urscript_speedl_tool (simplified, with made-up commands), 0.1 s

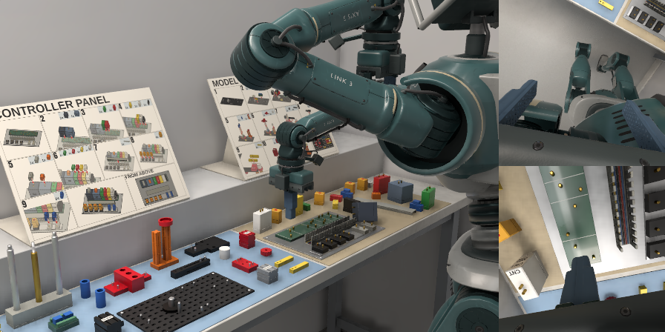R 106 548 1467, 0 100 0, 72 0 -70, 0. L 243 221 1141, 0 100 0, 53 0 85, 110. Base. Camera 1416, 0 28 96, 100 0 0

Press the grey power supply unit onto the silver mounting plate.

right: speedl(in_tool([0.000, 0.000, 0.000, 0.00, 0.00, 0.00]), a=5)
right: rq_move(255)
left: speedl(in_tool([0.000, 0.000, 0.000, 0.00, 0.00, 0.00]), a=5)
left: rq_move(0)
set_base([0.000, 0.000, 0.00])
